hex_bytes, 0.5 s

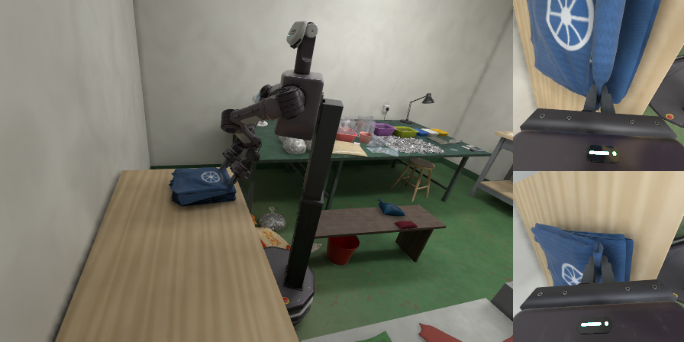R -140 762 1460, -53 82 -20, 77 57 29, 10. L -77 762 1271, -54 82 -20, 76 58 29, 7. Base. Camera 852, 4 46 89, 100 -9 0

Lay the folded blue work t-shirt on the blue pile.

800800800800800800B66800800800800800800B5A800800800
